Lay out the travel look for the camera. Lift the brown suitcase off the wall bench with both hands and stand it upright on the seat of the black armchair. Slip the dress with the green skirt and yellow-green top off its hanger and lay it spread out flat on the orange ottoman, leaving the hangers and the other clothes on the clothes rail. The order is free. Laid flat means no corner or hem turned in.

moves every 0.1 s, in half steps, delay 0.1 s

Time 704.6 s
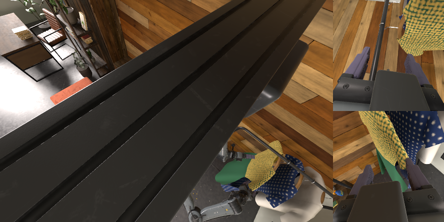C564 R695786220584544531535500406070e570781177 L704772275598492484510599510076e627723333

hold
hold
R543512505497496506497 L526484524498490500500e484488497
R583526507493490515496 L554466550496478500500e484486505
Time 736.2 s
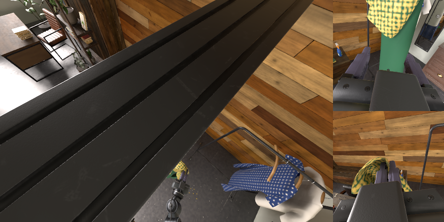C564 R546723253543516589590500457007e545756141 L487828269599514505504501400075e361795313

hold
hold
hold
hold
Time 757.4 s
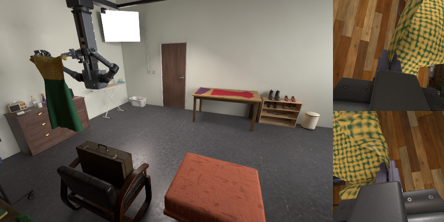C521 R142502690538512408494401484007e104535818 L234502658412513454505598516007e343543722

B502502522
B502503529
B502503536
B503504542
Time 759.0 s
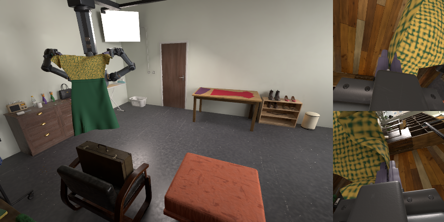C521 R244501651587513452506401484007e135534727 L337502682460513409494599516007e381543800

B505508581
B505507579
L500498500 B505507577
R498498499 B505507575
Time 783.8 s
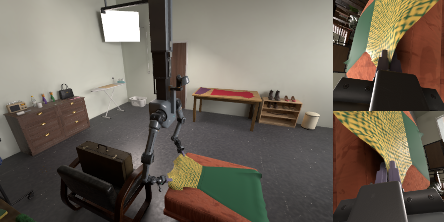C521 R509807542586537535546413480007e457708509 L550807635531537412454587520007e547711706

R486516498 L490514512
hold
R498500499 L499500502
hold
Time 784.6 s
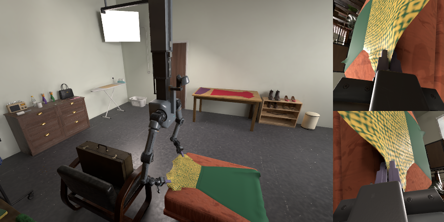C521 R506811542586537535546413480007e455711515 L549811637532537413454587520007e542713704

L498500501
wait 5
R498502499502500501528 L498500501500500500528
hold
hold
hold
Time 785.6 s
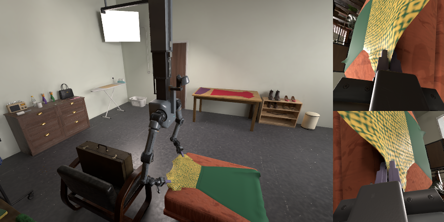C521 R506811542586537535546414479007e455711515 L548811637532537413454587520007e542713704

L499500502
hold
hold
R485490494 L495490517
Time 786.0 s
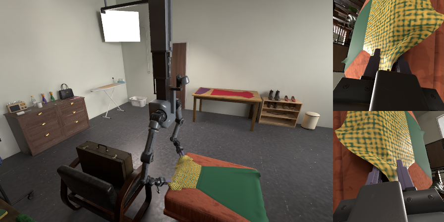C521 R506811542586537535546414479035e455711515 L548811638532537413454587520035e542713704

R461478485 L485478539
R447464481e463464463 L478466550
R452452485500500500506e462452450 L479452544500500500505
R469436485e476444437 L487436532e530452558
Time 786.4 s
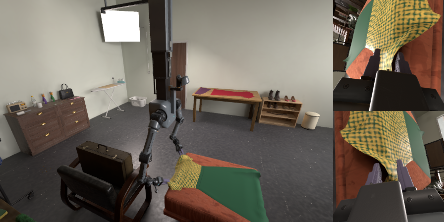C521 R499806539586537535546414479035e451706511 L546806645532537413454587520035e543709710

R482422489501498498510 L497422520500500500510
R492410492 L501410511
R499400498500500500503 L499400502
R503396503 L500396494498500499500
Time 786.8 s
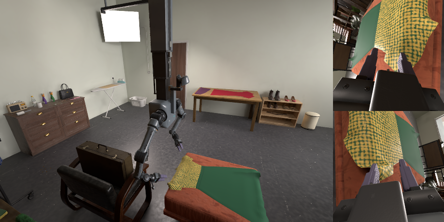C521 R494789537586537535546413480045e447692495 L544789650532538413454586521045e552696723

R509396505 L501396488498500499505
R515396506 L505396483
R519398507 L507398481
R515428506 L506428485
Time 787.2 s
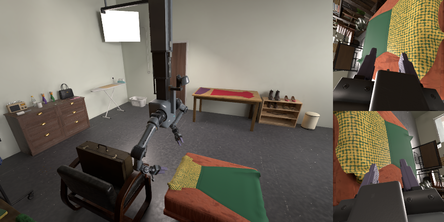C521 R496766538586538535546414480048e445672482 L544766648532538413454586521050e559680733

R505472504501500498503 L502472492
L498496499
hold
R500500500
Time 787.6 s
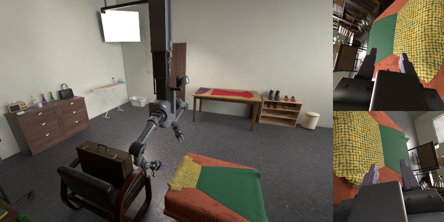C521 R498757538586538535546413480048e444664480 L545757646532538413454586520050e560673736

hold
hold
hold
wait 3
R493538494499498498497
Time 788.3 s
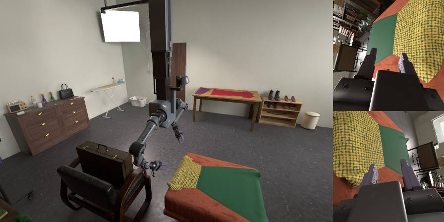C521 R498757538586537535546413480051e444664480 L545757646532537413454587520050e560673736

R487576488499498496500e511574526
R487588488498500493500e513588537
R487586488498502493500
R485586487497500495495e488578557
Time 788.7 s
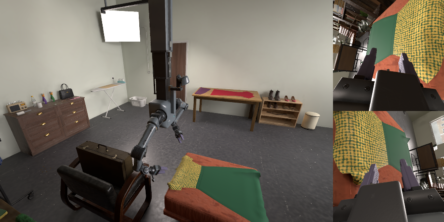C521 R495770536587534535543412481048e446677485 L545757646532537413454587520050e560673736

R485586486495500495492e473570569
R487584488497502495500e470566579
R490580491497502497500e479566583 L500500500
R497574495e489562586
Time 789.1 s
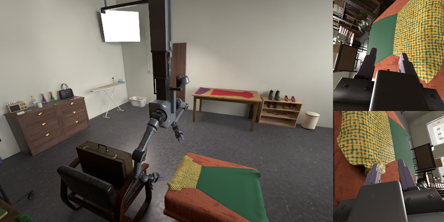C521 R492789533589530535538409482040e442694500 L545757646532537413454587520050e560673736

R501568496498500499500e498560589
R505564497e512560592
R504556499
R502534501
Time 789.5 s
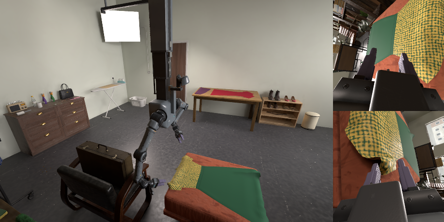C521 R492804533589529535537408483040e442708521 L545757646532537413454587520050e560674736

hold
hold
hold
R515506504
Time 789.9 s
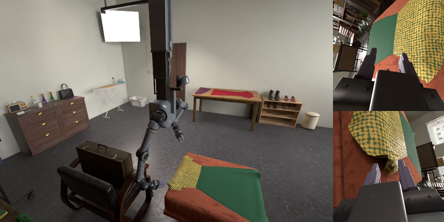C521 R493808533589530534537409483040e444712528 L545757646532537413454587520050e560673736

R533512507
R542512507499502502500
R539510509
R533510509
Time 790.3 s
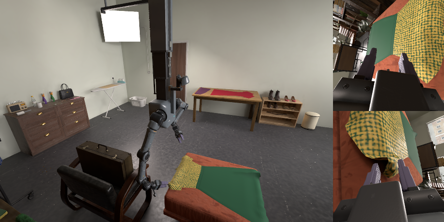C521 R499810534589530534537409483040e447713527 L545757646532537413454587520050e560673736

R526510509
R526510511
R525508509
R515506504
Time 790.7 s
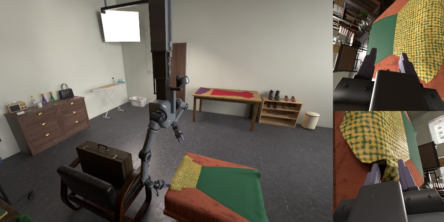C521 R505812536589531534538409483040e450714527 L545757646532537413454587520050e560673736

hold
hold
R500500500500500500460
hold
hold
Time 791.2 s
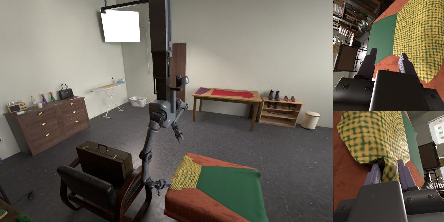C521 R507813537589531534538409483040e451715527 L545757646532537413454587520050e560673736

hold
hold
hold
hold
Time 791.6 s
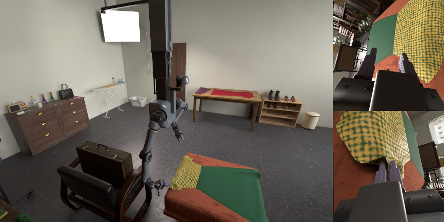C521 R507813537589531534538409483004e451715527 L545757646532537413454587520050e560673736

hold
R502500501498500499500
R504498499488500505500
R502498499476500510500
R494496492472500513500
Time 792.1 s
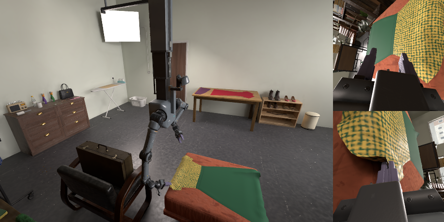C521 R508813538589533532539409487003e451713523 L545757646532537413454587520050e560673736

R491496493472500513500
R494496498472500513500
R496496501472498513500e513472454
R497496497472498513500
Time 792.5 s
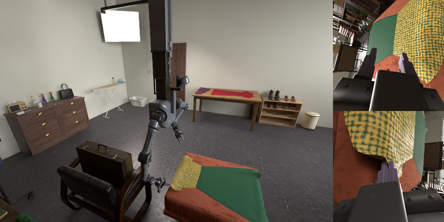C521 R507812536585548523548412507003e452705508 L545757646532537413454587520050e560673736

R498496493470500512500
R497496497472500513500
R496496499473500513500
R499496498483500508500
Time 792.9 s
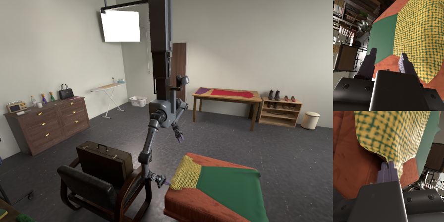C521 R506811535579560511556421526003e453700501 L545757646532537413454587520050e560673736

hold
hold
hold
hold
hold
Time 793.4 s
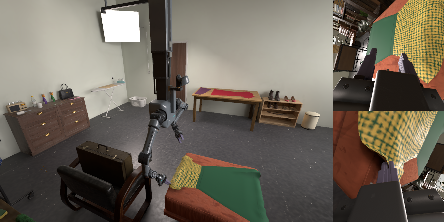C521 R506811535577564507559425531003e453699500 L545757646532537413454587520050e560673736

R498508499505500497500
R497516497510500494500
R497516497512500493500
R496516499514500494500
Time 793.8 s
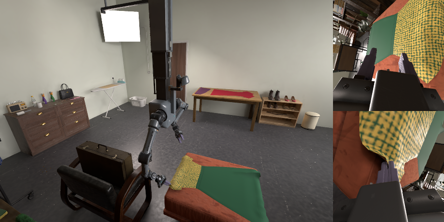C521 R505813535579561510556422527003e453701502 L545757646532537413454587520050e560673736

R496518499514500494500
R497516497512500495500
R496510501507500498500
hold
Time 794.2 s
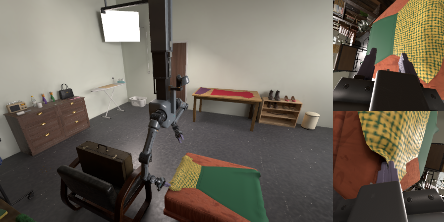C521 R505816534582555516552417520003e453705507 L545757646532537413454587520050e560673736

hold
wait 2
R496504501501500502517
hold
hold
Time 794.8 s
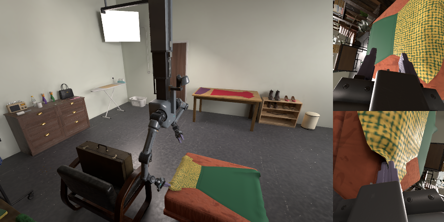C521 R505816534582554516551416519003e453705508 L545757646532537413454587520050e560673736

R498504501499500504500
hold
hold
R499498498
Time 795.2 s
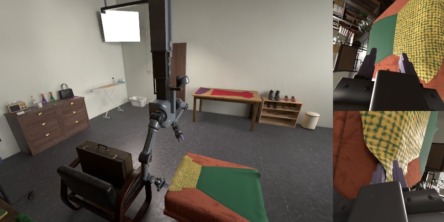C521 R504816535582555516553417519020e453705508 L545757646532537413454587520050e560673736

R483490495
R469480493499500502500
R465468492501500502503
R469456493501500502513
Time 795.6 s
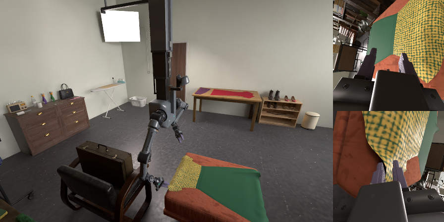C521 R500813534581556516553418519020e451703505 L545757646532537413454587520050e560673736

R474440495
R483426495500498500522e492446448
R489412495e493436442
R497400495501500498504e491426443
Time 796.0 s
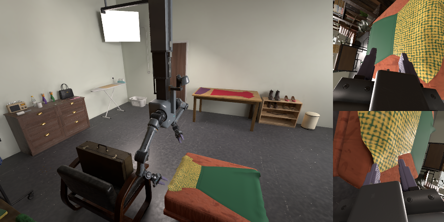C521 R495799532580557517554418519042e448692495 L545757646532537413454587520050e560673736

R501396498
R502394499501500498504
R505394497
R507402498
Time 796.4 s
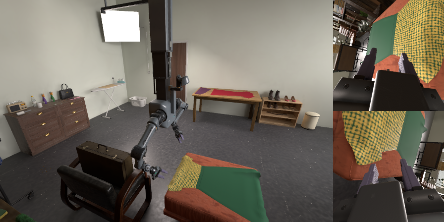C521 R495775532580557516554418519050e445675484 L545757646532537413454587520050e560673736

R504442499
R502480501
hold
hold
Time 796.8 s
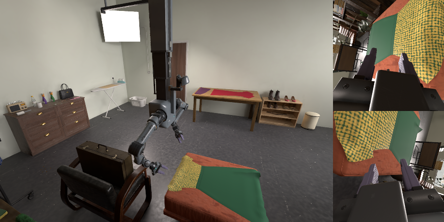C521 R496765531581557516554418519050e443663480 L545757646532537413454587520050e560673736

hold
hold
R500502500
R500502500
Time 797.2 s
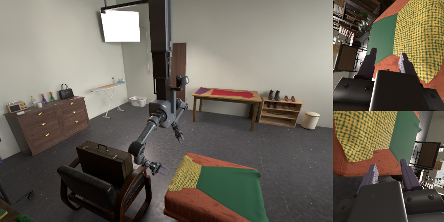C521 R496765531581557517554418519050e443663480 L545757646532537413454587520050e560673736

hold
hold
R501498498 L500498500
R500490500e502488499 L500490500e495490503
R500480500e502478499 L500480500e495478503
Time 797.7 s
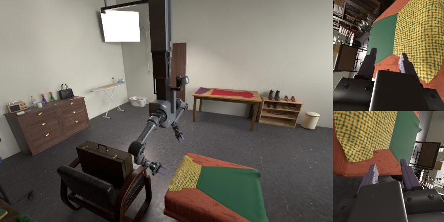C521 R496765531581556517554418519050e443663480 L545757646532537413454587520050e560673736

R500472500e502470501 L500472500e498470499
R500462500e500462500 L500462500e501462498
R500454500e501452498 L500454500e500456500
R500446500e499446498 L500446500e501450504
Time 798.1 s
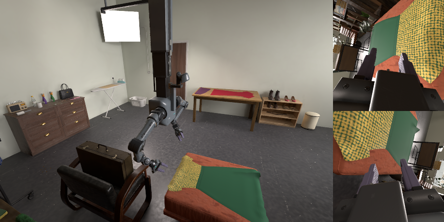C521 R495757531581557517554418519050e444657480 L545749646532537413454587520050e560667736

R500448500e499448498 L500448500e501452504
R500460500e501458498 L500460500e500460500
R500464500e502462501 L500464500e498462499
R500456500e500456500 L500456500e500458500
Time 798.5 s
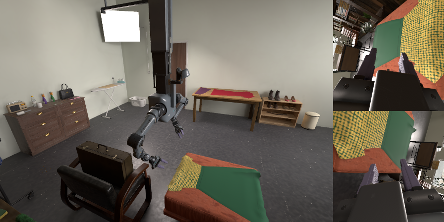C521 R495747531581557517554418519050e443646479 L545739646532537413454587520050e560656737

R500458500e500456500 L500458500e500458500
R500460500e500458500 L500460500e500460500
R500458500e501458498 L500458500e500460500
R500460500e501460498 L500460500e500460500
